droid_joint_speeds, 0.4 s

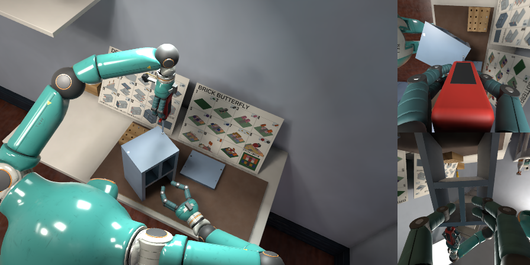R joints 54 94 -96 134 58 43 -97, 320 -162 164, 46 89 -1, -89 46 0, 30, tips 0 -24 145, 12 22 146, -12 23 146. L joints 137 26 -91 52 -50 100 55, 476 -50 411, -4 -2 -100, 100 -3 -4, 35, tips 0 25 144, 12 -27 146, -12 -26 146. Torso joints 468. Base. Camera -190 -337 1284, 58 12 -80, 38 -91 13

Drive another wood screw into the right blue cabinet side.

[0.00, 0.00, 0.00, 0.00, 0.00, 0.00, 0.00, 0.76, 0.000, 0.000, 0.000, 0.000, 0.000, 0.000, 0.000, 0.000, 0.000, 0.00, 0.00, 0.00, 0.01, 0.00, -0.01, 0.01, 0.84, 0.000, 0.000, 0.000, 0.000, 0.000, 0.000, 0.000, 0.000, 0.000, 0.000, 0.000, 0.000, 0.000]
